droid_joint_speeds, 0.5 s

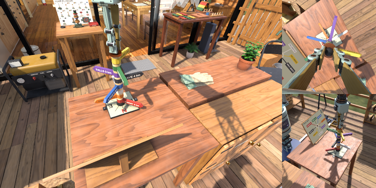R joints 0 40 77 0 63 129, 920 7 370, 0 0 -100, 78 -63 0, 28. Torso joints 148. Base. Camera 350 144 617, 66 -32 -68, -41 -91 3

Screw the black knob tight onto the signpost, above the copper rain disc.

[0.00, 0.00, 0.01, -0.01, -0.01, 0.62, 1.00, 0.000, 0.000, 0.000, 0.000]
